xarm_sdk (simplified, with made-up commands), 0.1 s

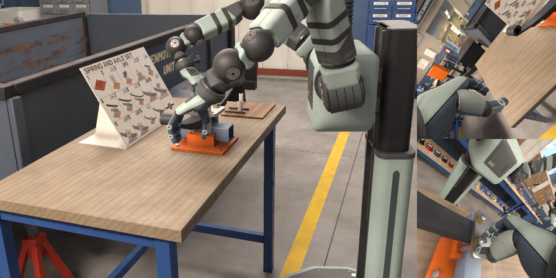R 476 -140 940, -3 3 -100, -69 72 4, 10, tips 13 23 104, 13 55 105, 6 36 62, -8 34 55. L 433 380 998, 0 0 -100, -97 25 0, 40, tips 37 -22 103, 17 -75 105, 6 -75 107, -11 -74 102. Base. Camera 278 1467 1388, 10 -94 -34, -99 -10 -3
right.set_servo_cartesian([476.0, -140.4, 939.6, 177.5, -0.2, -136.5])
right.set_gripper_position(110)
right.move_thumb(12.8, 22.8, 104.4)
right.move_index(12.7, 55.4, 105.5)
right.move_middle(5.6, 36.4, 62.3)
right.move_ring(-8.4, 33.8, 55.5)
left.set_servo_cartesian([432.6, 379.6, 998.4, -179.9, -0.2, -104.5])
left.set_gripper_position(422)
left.move_thumb(36.6, -22.0, 103.0)
left.move_index(16.6, -74.8, 105.2)
left.move_middle(5.7, -74.5, 106.8)
left.move_ring(-11.3, -74.1, 102.5)
base.move(0.0, 0.0, 0.0)

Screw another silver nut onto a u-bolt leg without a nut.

right.set_servo_cartesian([477.0, -140.2, 940.1, 178.0, 0.0, -137.2])
right.set_gripper_position(51)
right.move_thumb(12.8, 26.7, 104.4)
right.move_index(13.7, 50.1, 105.5)
right.move_middle(5.6, 36.7, 61.6)
right.move_ring(-8.3, 34.0, 54.9)
left.set_servo_cartesian([432.8, 380.0, 998.2, -179.9, -0.2, -104.5])
left.set_gripper_position(421)
left.move_thumb(36.7, -21.9, 102.9)
left.move_index(16.2, -74.0, 105.1)
left.move_middle(6.0, -73.6, 106.6)
left.move_ring(-11.2, -74.7, 102.5)
base.move(0.0, -0.1, 0.0)
